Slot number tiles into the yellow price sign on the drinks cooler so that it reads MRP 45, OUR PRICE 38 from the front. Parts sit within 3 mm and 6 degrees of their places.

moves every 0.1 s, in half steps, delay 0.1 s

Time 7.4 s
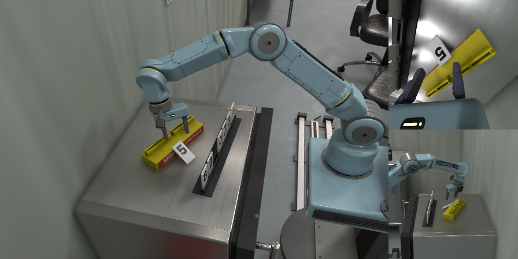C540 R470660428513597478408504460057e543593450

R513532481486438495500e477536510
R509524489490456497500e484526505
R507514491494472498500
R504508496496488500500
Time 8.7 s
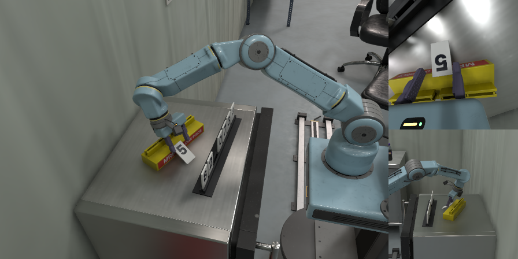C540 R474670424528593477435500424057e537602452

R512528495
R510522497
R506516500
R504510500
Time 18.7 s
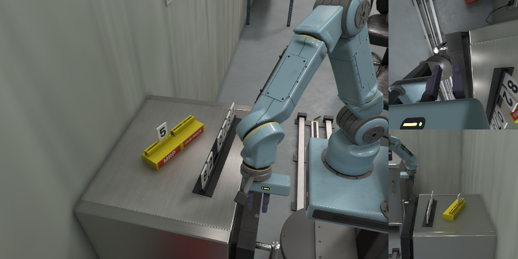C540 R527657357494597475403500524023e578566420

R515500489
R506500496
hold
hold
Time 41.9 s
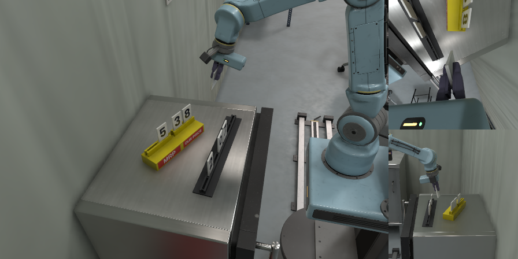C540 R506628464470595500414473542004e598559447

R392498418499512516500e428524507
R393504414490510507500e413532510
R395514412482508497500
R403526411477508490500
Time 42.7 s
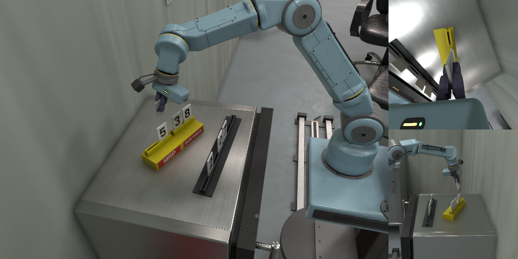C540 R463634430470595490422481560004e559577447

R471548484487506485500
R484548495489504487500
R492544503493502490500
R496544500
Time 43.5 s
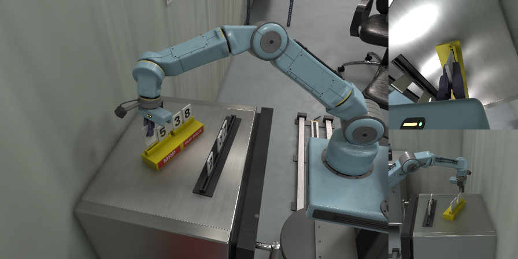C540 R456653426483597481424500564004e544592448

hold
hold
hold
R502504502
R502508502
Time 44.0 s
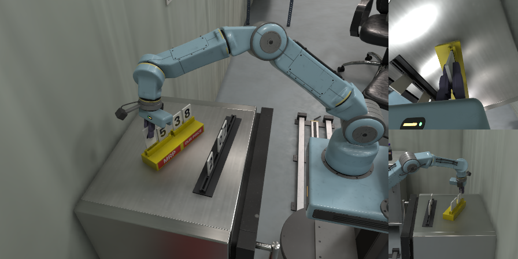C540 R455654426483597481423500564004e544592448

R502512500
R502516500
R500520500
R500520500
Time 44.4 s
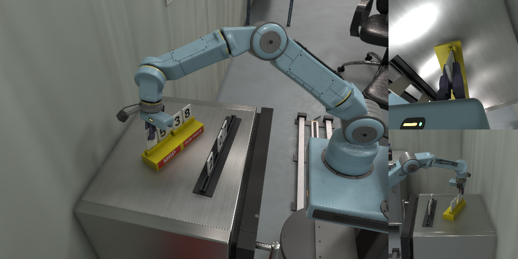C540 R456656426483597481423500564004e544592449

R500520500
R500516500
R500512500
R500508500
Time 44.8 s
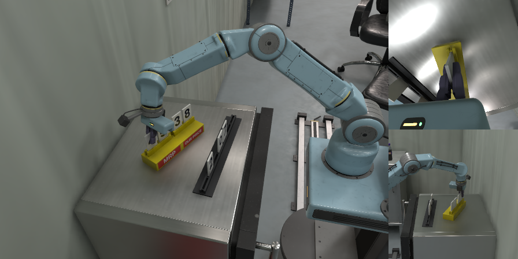C540 R456660426483597481423499564004e543594449

hold
R500504500500500498500
hold
hold
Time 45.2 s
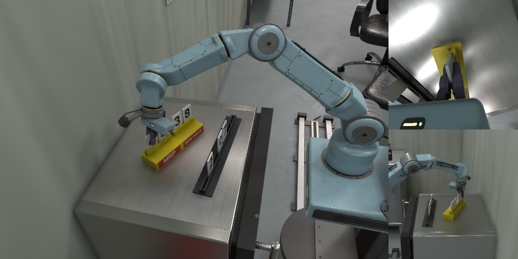C540 R456661426483597480423500564004e543594449

R500504500500500500517
hold
R500502500
hold
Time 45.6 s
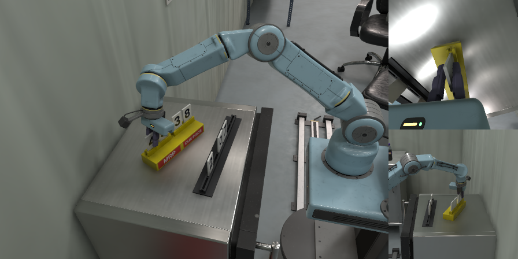C540 R456662426483597480423500564020e543594449

hold
hold
R498482502
R496462504
R496440504
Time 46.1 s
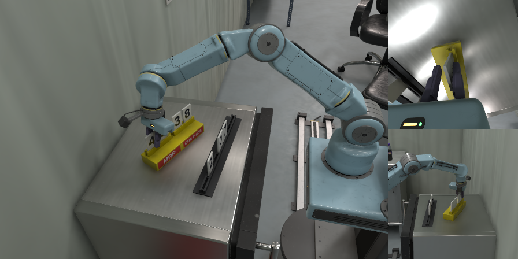C540 R456660426483597480423500564023e543594449

R500428502502500500540
R510426499504500504540
R522434500507502510540
R540452503511504519534
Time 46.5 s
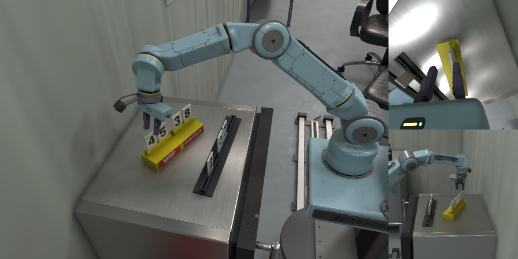C540 R456646426482597481423498564038e546590447

R552464504516504527500e588422495
R558474504518504527500e590428491
R552484504516504523500
R536492501511502517500
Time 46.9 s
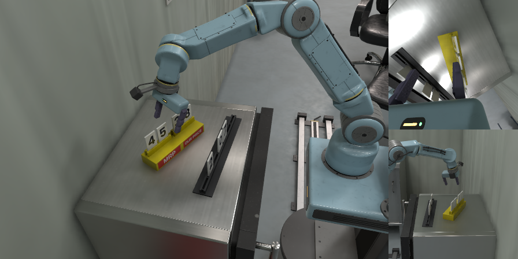C540 R467637427465593493427478565072e563574445

R520496501507502510500
R506500502
R502500500
hold
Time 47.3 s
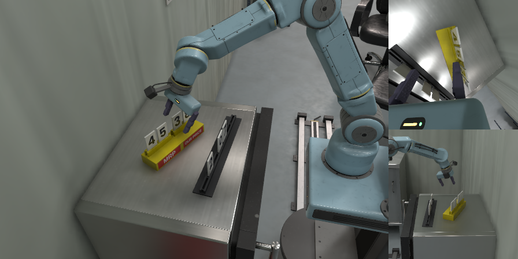C540 R472636428457590499431468565072e571569443

hold
hold
hold
hold
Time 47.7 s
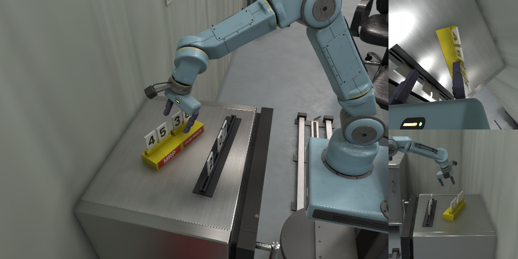C540 R472636427457590499431468565072e571569443

hold
hold
hold
hold
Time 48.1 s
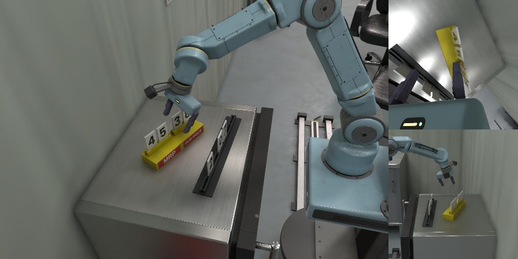C540 R472636427457590499431468565072e571569443

done
